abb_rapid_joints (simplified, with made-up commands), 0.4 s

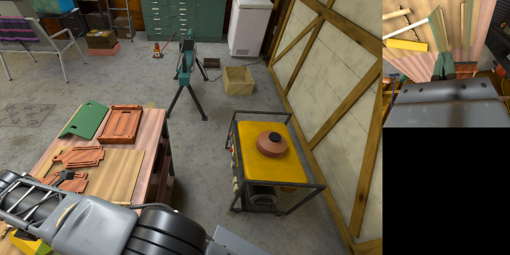R joints -100 47 59 3 75 76, -56 572 1037, -5 -3 -100, 40 -91 0, 2. Torso joints 530. Base. Head 28 48. Camera 9 205 1556, 59 31 -74, 47 -88 0
MoveAbsJ [-100.5,46.6,59.2,3.1,75.1,75.9], v10, fine, tool0;
g_MoveTo 2.2;
Set_torso [529.6];
Set_base [0.0,0.0,0.0];
Set_head [28.1,48.0];

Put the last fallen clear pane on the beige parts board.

MoveAbsJ [-100.2,51.0,58.1,3.2,71.6,75.4], v100, fine, tool0;
g_MoveTo 0.3;
Set_head [28.0,48.0];
